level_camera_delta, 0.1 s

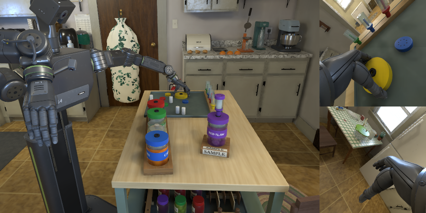R -257 262 486, 0 100 0, 33 0 -95, 81, tips 13 -10 103, 18 89 104, 3 90 105, -11 90 102, -24 88 86. L 138 570 1523, 0 100 1, -100 0 -2, 81, tips 12 15 101, 18 -89 104, 3 -84 105, -10 -84 102, -22 -69 93. Base. Camera 1447, -1 39 92, 100 2 0

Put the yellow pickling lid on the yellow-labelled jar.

R500500500 L499501500500500500500t500497501i500503501m501500500r500503500l499487496 B500500500
